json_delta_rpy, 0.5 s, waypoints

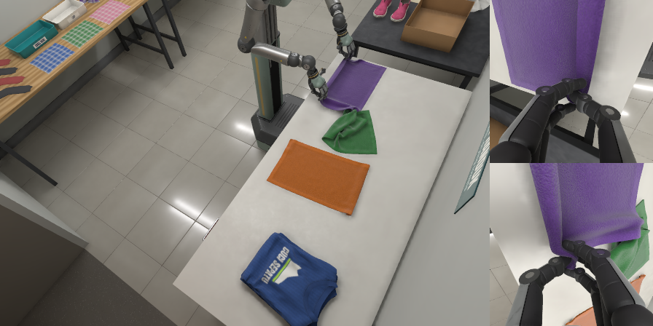R 399 -225 866, 40 1 -92, 92 -2 39, 2, tips 0 -9 142, 23 -5 144, 0 10 148, -23 -7 141. L 392 151 862, 38 -2 -93, -93 0 -38, 0, tips 0 6 143, 23 12 140, 0 -12 149, -23 3 143. Base. Camera 897 -1441 2266, -39 38 -84, 83 54 -14

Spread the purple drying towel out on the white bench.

{"right": {"position": {"x": -33.0, "y": -0.1, "z": -19.2}, "rotation": {"roll": 0.0, "pitch": 1.9, "yaw": 0.4}, "grip": 0.00, "thumb": {"thumb_x": 0.0, "thumb_y": 16.4, "thumb_z": -9.2}, "index": {"index_x": 0.0, "index_y": -6.8, "index_z": -3.9}, "middle": {"middle_x": 0.0, "middle_y": -16.7, "middle_z": -7.2}, "ring": {"ring_x": 0.0, "ring_y": -1.2, "ring_z": -0.5}}, "left": {"position": {"x": -33.1, "y": 0.8, "z": -18.9}, "rotation": {"roll": -0.1, "pitch": 2.4, "yaw": 0.0}, "thumb": {"thumb_x": 0.0, "thumb_y": -17.2, "thumb_z": -10.7}, "index": {"index_x": 0.0, "index_y": 0.3, "index_z": 0.1}, "middle": {"middle_x": 0.0, "middle_y": 20.3, "middle_z": -8.3}, "ring": {"ring_x": 0.0, "ring_y": 3.3, "ring_z": -1.4}}}
